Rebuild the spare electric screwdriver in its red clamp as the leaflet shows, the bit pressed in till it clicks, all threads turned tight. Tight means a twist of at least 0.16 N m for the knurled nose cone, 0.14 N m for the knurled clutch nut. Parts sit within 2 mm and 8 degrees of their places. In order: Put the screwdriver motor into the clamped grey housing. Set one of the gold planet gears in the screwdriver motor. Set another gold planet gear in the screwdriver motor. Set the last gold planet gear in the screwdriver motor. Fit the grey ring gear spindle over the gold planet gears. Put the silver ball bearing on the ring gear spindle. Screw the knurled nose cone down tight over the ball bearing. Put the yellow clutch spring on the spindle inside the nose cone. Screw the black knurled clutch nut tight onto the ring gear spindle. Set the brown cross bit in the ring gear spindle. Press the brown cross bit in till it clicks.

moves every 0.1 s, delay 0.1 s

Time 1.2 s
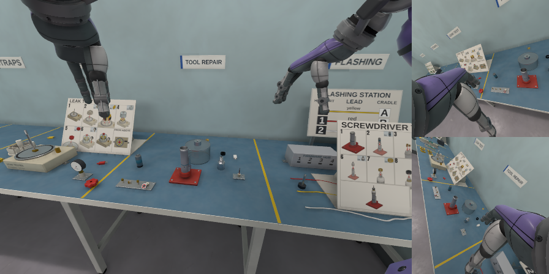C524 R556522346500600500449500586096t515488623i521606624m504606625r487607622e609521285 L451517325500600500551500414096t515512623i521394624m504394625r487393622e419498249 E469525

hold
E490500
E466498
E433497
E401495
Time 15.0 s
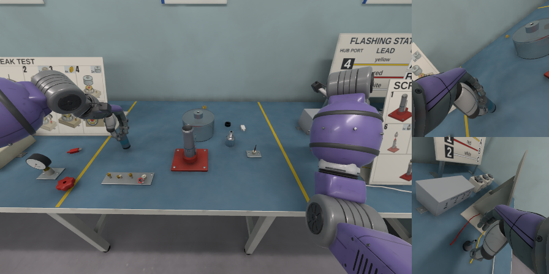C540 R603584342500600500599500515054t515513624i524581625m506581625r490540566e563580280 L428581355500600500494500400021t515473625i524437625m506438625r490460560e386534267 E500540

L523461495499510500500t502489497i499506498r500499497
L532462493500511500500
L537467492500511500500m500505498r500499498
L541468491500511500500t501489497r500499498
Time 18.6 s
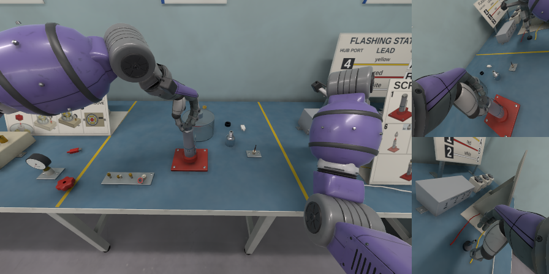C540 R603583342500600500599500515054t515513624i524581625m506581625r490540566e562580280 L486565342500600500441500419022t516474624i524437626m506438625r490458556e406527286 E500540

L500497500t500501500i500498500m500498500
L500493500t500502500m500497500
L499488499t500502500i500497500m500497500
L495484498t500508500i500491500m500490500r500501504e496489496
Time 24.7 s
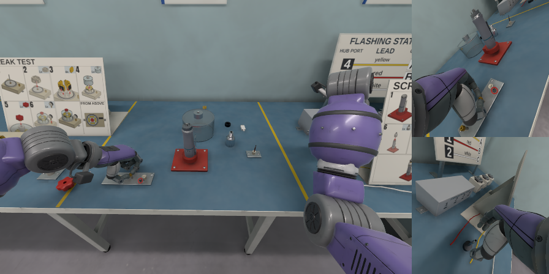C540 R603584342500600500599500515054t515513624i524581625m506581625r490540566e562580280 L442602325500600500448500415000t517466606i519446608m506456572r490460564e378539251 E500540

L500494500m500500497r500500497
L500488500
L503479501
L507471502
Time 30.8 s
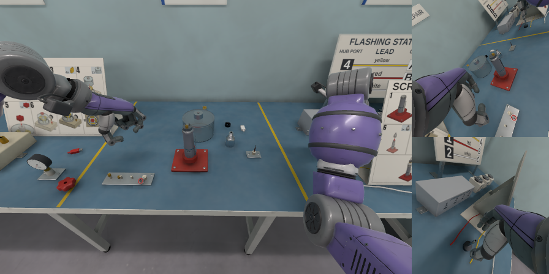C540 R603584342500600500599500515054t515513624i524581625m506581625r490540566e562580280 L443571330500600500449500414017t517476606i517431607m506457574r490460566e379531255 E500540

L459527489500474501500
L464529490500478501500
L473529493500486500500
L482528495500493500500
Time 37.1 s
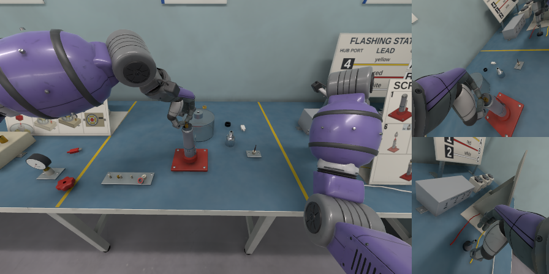C540 R603584342500600500599500515054t515513624i524581625m506581625r490540566e562580280 L484567343500600500449500414000t517465606i519447608m506457569r490459561e406527286 E500540

Lt500499500i500502499
L500499500t500499500i500501500
Lt500501500i500499500
Lt500502500i500498500
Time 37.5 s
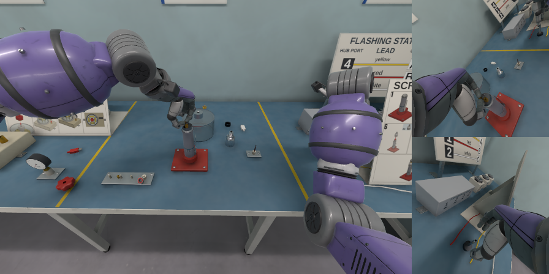C540 R603584342500600500599500515054t515513624i524581625m506581625r490540566e562580280 L484567343500600500449500414000t517466607i519447609m506457569r490459561e406527286 E500540

Lt500503500i500498499
Lt500503500i500497500
L500499500t500504500i499492500m500500502r500500502
L500497500t500501500r500501503
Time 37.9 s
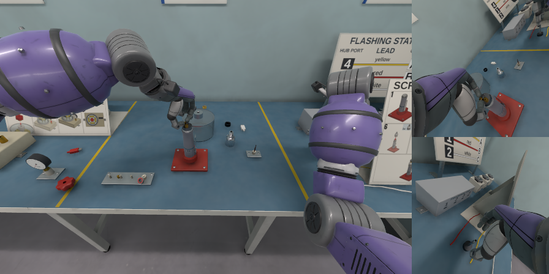C540 R603584342500600500599500515054t515513624i524581625m506581625r490540566e562580280 L484567343500600500449500414005t517469607i519443609m506457569r490459561e406527286 E500540

L500492500t500499500i499496499m500500502r500501504
L499487500m500500504
L494482498m500500502r500500502
L488481495m500500502
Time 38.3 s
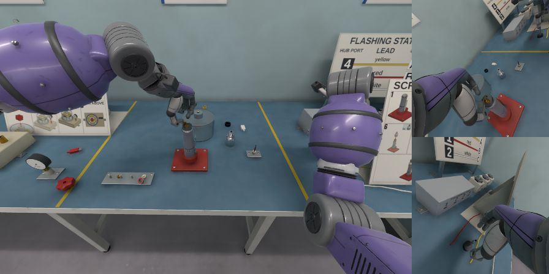C540 R603584342500600500599500515054t515513624i524581625m506581625r490540566e562580280 L484563343500600500449500414008t517469607i518437608m506457573r490460565e406525286 E500540

L474490491e480494484
L462504486499498500500m500500501
L456513484499496500500
L457517484500496500500
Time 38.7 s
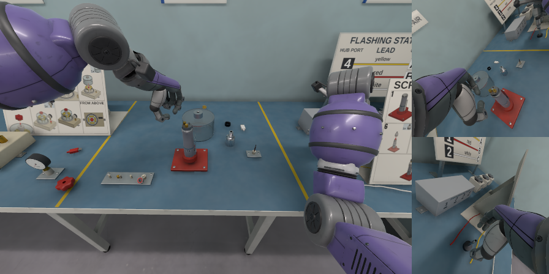C540 R603583342500600500599500515054t515513624i524581625m506581625r490540566e562580280 L471560339500600500450500413007t517469607i518437608m506457574r490460566e395525276 E500540

L457520485500496500500
L458522485499496500500
L460524486499496500500
L462526486500495500500e480506465
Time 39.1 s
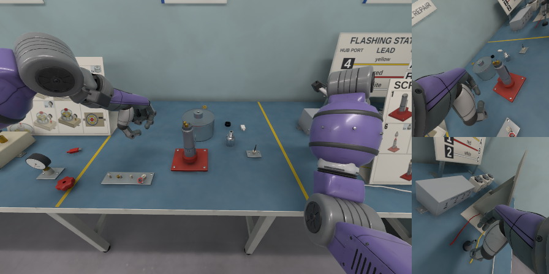C540 R603583342500600500599500515054t515513624i524581625m506581625r490540566e562580280 L453569332500600500456500410007t517469607i518437608m506457574r490460566e383531261 E500540

L463529486500495500500
L465530487500496500500
L471531490499497501500
L477530492500497501500
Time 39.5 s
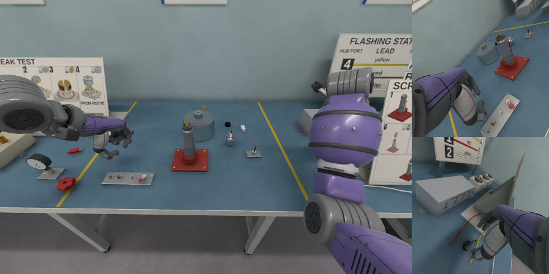C540 R603584342500600500599500515054t515513624i524581625m506581625r490540566e562580280 L437582327500600500462500408007t517469607i518437608m506457574r490460566e376534248 E500540

L486527495
L492523497
L497518499
L499512500
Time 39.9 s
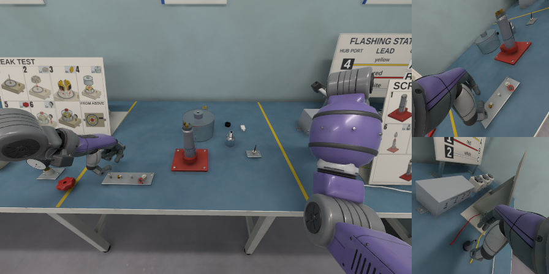C540 R603584342500600500599500515054t515513624i524581625m506581625r490540566e562580280 L431593325500600500464500407007t517469607i518437608m506457574r490460566e375536245 E500540

L500506500
hold
hold
L500504500
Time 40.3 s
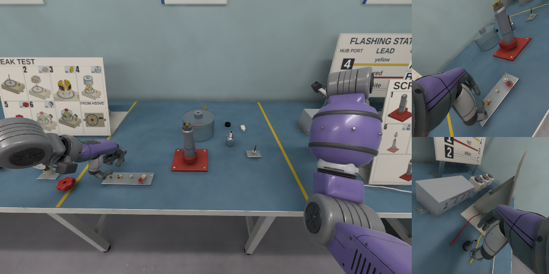C540 R603584342500600500599500515054t515513624i524581625m506581625r490540566e562580280 L431596325500600500464500407007t517469607i518437608m506457574r490460566e375536245 E500540

L500508500
L500512500
L500515500
L500515500
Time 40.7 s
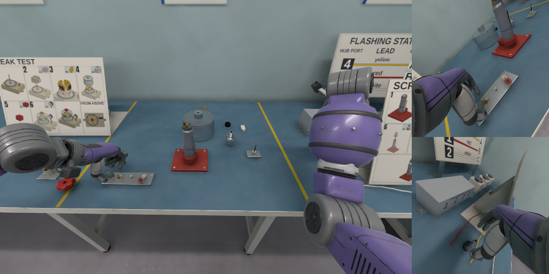C540 R603584342500600500599500515054t515513624i524581625m506581625r490540566e562580280 L431600325500600500464500407007t517469607i518437608m506457574r490460566e376538245 E500540

L500513500
L500508500
L500505500
hold
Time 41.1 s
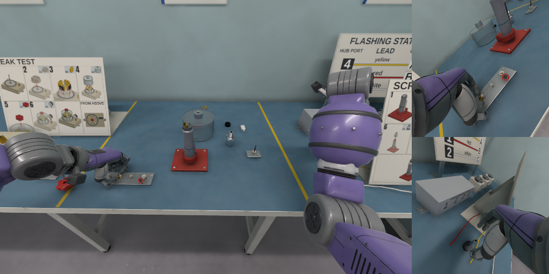C540 R603584342500600500599500515054t515513624i524581625m506581625r490540566e562580280 L431604325500600500464500407007t517469607i518437608m506457574r490460566e376539246 E500540

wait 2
Lt500495500i501505500
hold
Li500505500
Lt500498500i500505500
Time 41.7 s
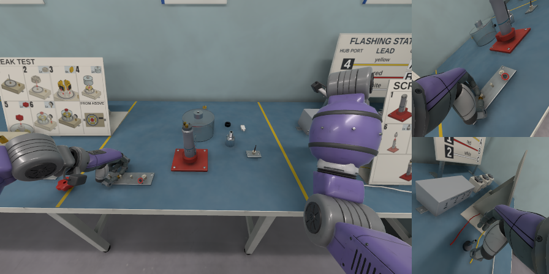C540 R603584342500600500599500515054t515513624i524581625m506581625r490540566e562580280 L431605325500600500464500407001t517465607i519441608m506457574r490460566e376539246 E500540

Li500505500
Lt500502500i500501500
Lt500500498i500501498m500500499r500500499
Lm500500497r500500497
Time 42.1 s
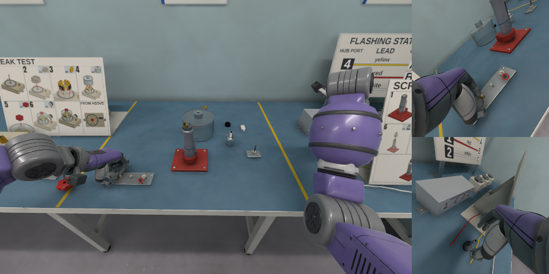C540 R603584342500600500599500515054t515513624i524581625m506581625r490540566e562580280 L431604325500600500464500407000t517465607i519444608m506457574r490460566e376539246 E500540

Lt500497498i500502499
Li500502500m500500497r500500497
Lt500498500r500499498
Lt501499500m500499498
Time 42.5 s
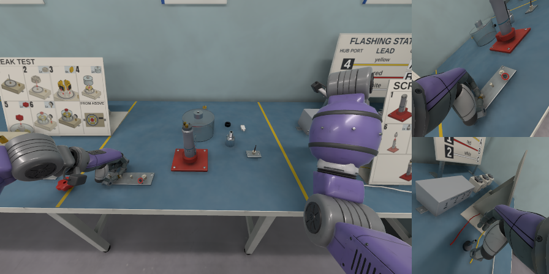C540 R603584342500600500599500515054t515513624i524581625m506581625r490540566e562580280 L431605325500600500464500407000t517464605i519445607m507457570r490459562e376539246 E500540

Lt501498500
L500497500r500500499
L500491500
L501483501
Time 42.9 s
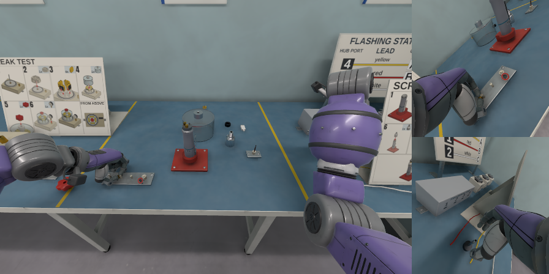C540 R603584342500600500599500515054t515513624i524581625m506581625r490540566e562580280 L431604325500600500464500407000t518464606i519445608m507456569r490459561e376538245 E500540

L503475501
L509468503500498499500
L519463506499493499500e504489515
L528463509499488500500e510490528
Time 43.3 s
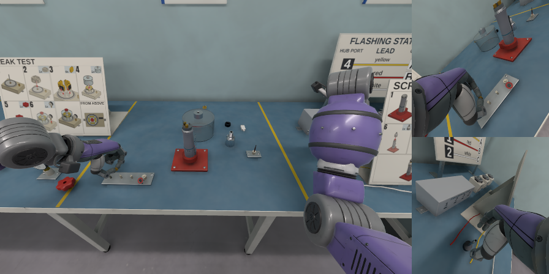C540 R603584342500600500599500515054t515513624i524581625m506581625r490540566e562580280 L433594326500600500465500406000t518464606i519445608m507456569r490459560e376537246 E500540

L534463511500484501500
L537466512500482500500
L540467513500481500500
L540470513500480500500
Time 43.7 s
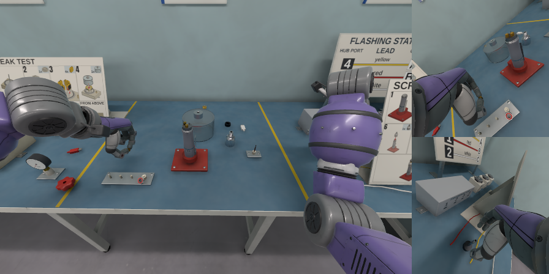C540 R603583342500600500599500515054t515513624i524581625m506581625r490540566e562580280 L447578330500600500486500401000t518464606i519445608m507456569r490459560e382533260 E500540

L541473513500481500500e540483547
L542474513500481500500
L543476514500481501500
L542480513500481501500
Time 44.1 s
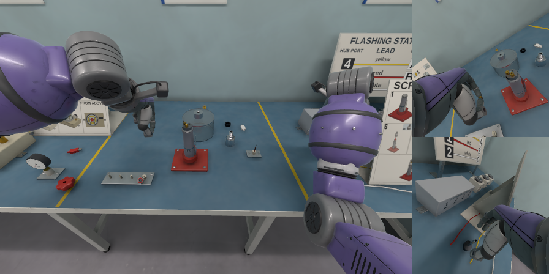C540 R603583342500600500599500515054t515513624i524581625m506581625r490540566e562580280 L467564336501600500519499402000t518464606i519445608m507456569r490459560e405524285 E500540

L540484512500481500500
L535490510501484500500e545485521
L528498509501488500500e536483512
L517504506500493500500e521490506
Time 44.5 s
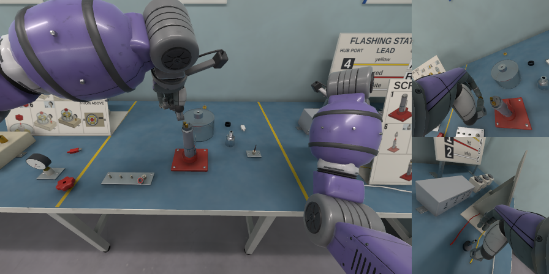C540 R603583342500600500599500515054t515513624i524581625m506581625r490540566e562580280 L482558340500600500542500409000t518464606i519445608m507456569r490459560e421520293 E500540

L507508503500497500500e510498503
L502508501e502502501
Le498503500
hold
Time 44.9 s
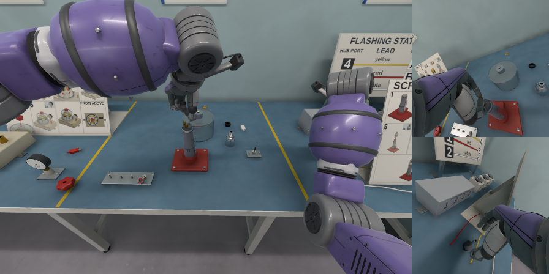C540 R603584342500600500599500515054t515513624i524581625m506581625r490540566e562580280 L487561342500600500548500412000t518464606i519445608m507456569r490459560e427518295 E500540

hold
hold
L500501500
L500504500
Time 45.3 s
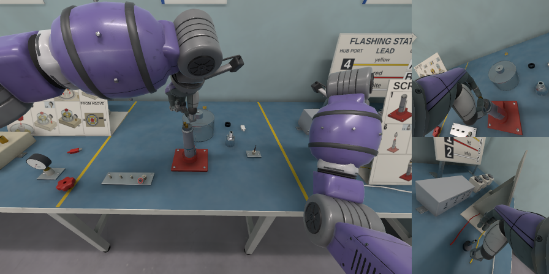C540 R603584342500600500599500515054t515513624i524581625m506581625r490540566e562580280 L487562342500600500548500412000t518464606i519445608m507456569r490459560e427519295 E500540

L500506500
L500506500
L500505500i501503499
L500506500
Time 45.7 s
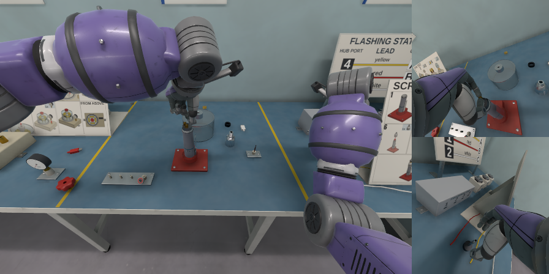C540 R603584342500600500599500515054t515513624i524581625m506581625r490540566e562580280 L487564342500600500548500412000t518464606i519445608m507456569r490459560e427520295 E500540

L500506500
L500506500
L500505500
L499504500
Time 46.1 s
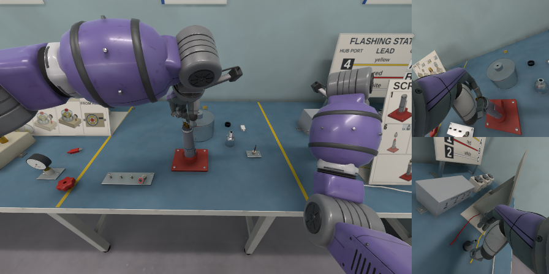C540 R603584342500600500599500515054t515513624i524581625m506581625r490540566e562580280 L487566342500600500548500412000t518464606i519445608m507456569r490459560e427521296 E500540

L500504500
hold
L500501500
hold
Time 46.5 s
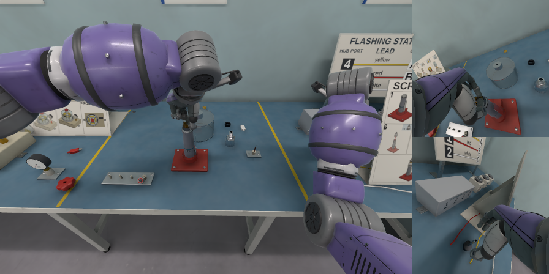C540 R603584342500600500599500515054t515513624i524581625m506581625r490540566e562580280 L487567342500600500548500412000t518464606i519445608m507456569r490459560e427522296 E500540

hold
R500505499t500503500i500497500m500497500 Lt500499500i500502499
R501511499t500505500i500495500m500495500 L500499500i500501500
R501517499t500505500i500495500m500495500 Lt500501500i500499500
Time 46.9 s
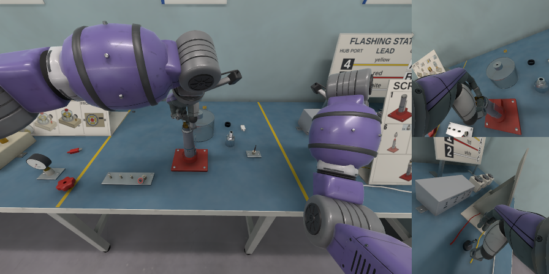C540 R603586342500600500599500515049t515515624i524578625m506579625r490540566e561582279 L487567342500600500548500412000t518465607i519445608m507456569r490459560e427522296 E500540

R500521499t500504500i500495500m500495500 Lt500501500
R500523500t500504500i500495500m500495500 Lt500502500i500498500
R500522500t500504500i500495500m500495500 Lt500503501i500497500
R500521500t500504500i500495500m500495500 L500499500t500506500i499493500m500500501r500500501
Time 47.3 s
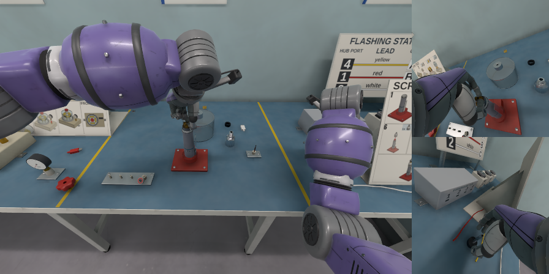C540 R604594341500600500599500516038t515519625i524573625m506573625r490540566e561585276 L487567342500600500548500412002t518466607i519443608m507456569r490459560e427522296 E500540

R500518500t500504500i500495500m500495500 L500497500t499510500i498488500m500500503r500501503
R500512499t500504500i500495500m500495500 L500492500t499513501i498485500m500501504r500501504
R500506500t500505500i500495500m500495500 L499487500t498513504i498484501m500500504r500501504
R500503500t500505500i500495500m500495500 L493483499t498509502
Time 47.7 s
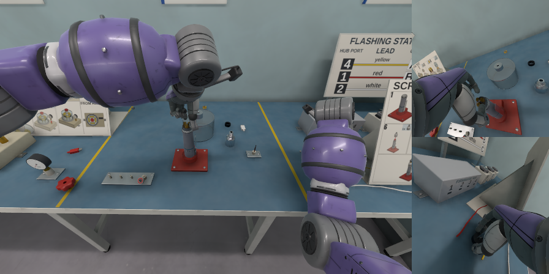C540 R604601341500600500599500515026t515525625i524565626m506566625r490540566e559588273 L487564342500600500548500412025t517481609i517426609m507456573r490460565e427520295 E500540

Rt500505500i500495500m500495500 L484483496500501500500t499504500m500500501
Rt500502500i500499500m500499500 L470490492500508500500i499499500e466495485
Rt500506499i499498499m500498499r500500499 L457499489500517500500e446501474
Rt500510497i499496498m500496498r500500497 L451504488500526500500
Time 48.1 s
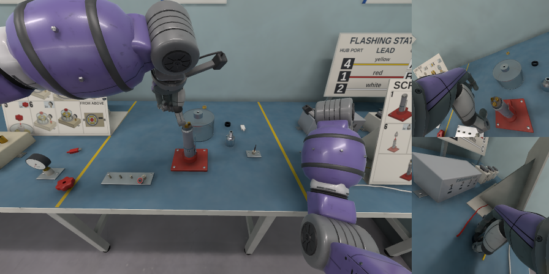C540 R604601341500600500599500515022t516527625i524564626m506564626r490540566e559588273 L474559339500600500537500407032t516485609i516421609m507456574r490460566e413518289 E500540

L451507488500532500500
Rt500510498i500494499m500494498r500500497 L456508489500534500500
Rr500500497 L461507490499534500500
Rt501510498r500500497 L467506492499534500500
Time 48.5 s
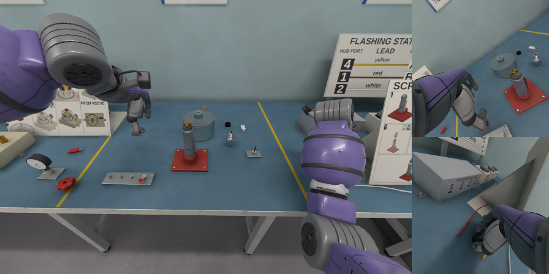C540 R604601341500600500599500515021t515527625i524563625m507563625r490540563e559588273 L457562335500600500494500400032t516485609i516421609m507456574r490460566e393524274 E500540

Rr500500497 L474505494500532500500
L481504496500527500500
Rr500501497 L488502498500519500500e492500487
L495501499500509500500
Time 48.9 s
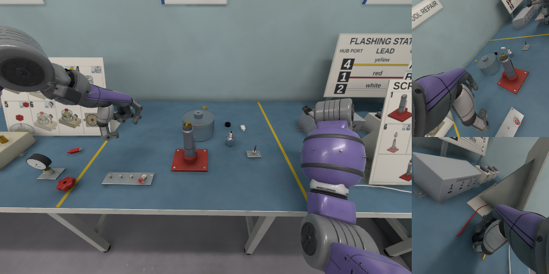C540 R604601341500600500599500515021t515527625i524563626m507563626r490540559e559588273 L447564333500600500452500412032t516485609i516421609m507456574r490460566e382528260 E500540

L499500499500503500500
Rr500501499
hold
hold
Rt502510497r500501499 Lt500502503i499497505
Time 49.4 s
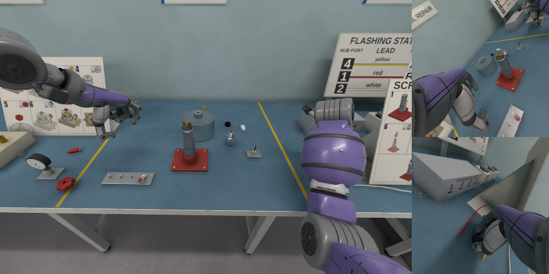C540 R604601341500600500599500515021t515527625i524563626m507563626r490542557e559588273 L446564332500600500448500415032t516485609i516421609m507456574r490460566e381528259 E500540

Lt502509511i499488513
Lt502517514i499480514
Lt499521510i501482508
Lt499516504i501488501
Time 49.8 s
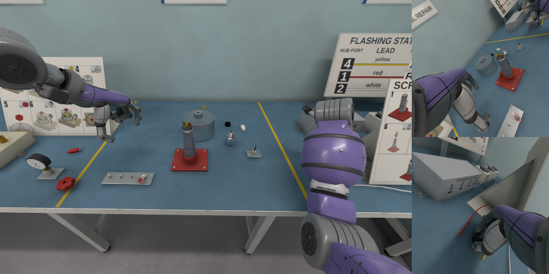C540 R604601341500600500599500515021t516527624i524563626m507563625r490543556e559588273 L446564332500600500448500415055t517499622i514402624m507456574r490460566e381528259 E500540

Lt499509500
Lt499504499
hold
hold
hold
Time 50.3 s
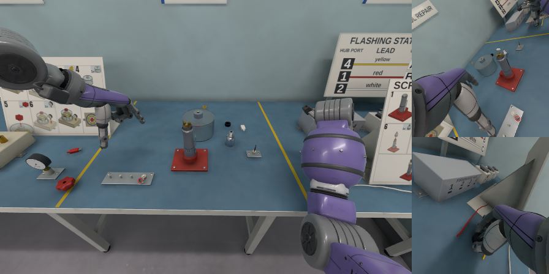C540 R604601341500600500599500515021t516527624i524563626m507563625r490543556e559588273 L446564332500600500448500415072t515513623i515394624m507456574r490460566e381528259 E500540

hold
Re504499499
Re516499496
Re527498494
R501500500e532496493
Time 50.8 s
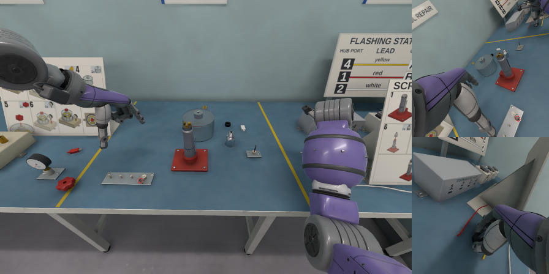C540 R604601341500600500599500515021t516527624i524563626m507563625r490543556e566588272 L446564332500600500448500415072t515513623i515394624m507456574r490460566e381528259 E500540

R500499500500500500500e532493493
Re532491494
R500500500e530489494
Re528487495
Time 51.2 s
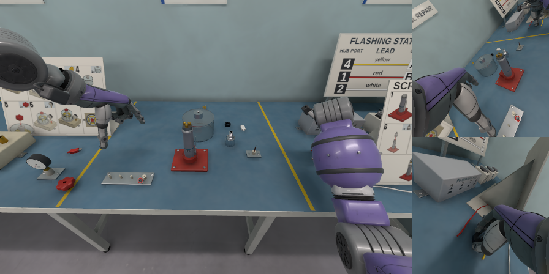C540 R603601341501600500599499515021t516527624i524563626m507563625r490543556e576585269 L446564332500600500448500415072t515513623i515394624m507456574r490460566e381528259 E500540

Re527485496
Re526484497
Re525482497
Re523480498
